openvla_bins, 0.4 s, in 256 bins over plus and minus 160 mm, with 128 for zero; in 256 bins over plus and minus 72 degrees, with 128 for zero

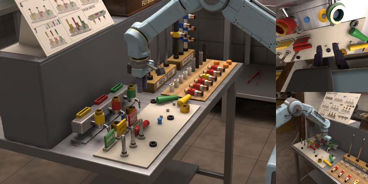R 10 -12 1628, 4 92 40, 44 -37 82, 26. Base. Camera 741, -4 -92 -39

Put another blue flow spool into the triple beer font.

167 173 90 128 128 128 92 128 128 128
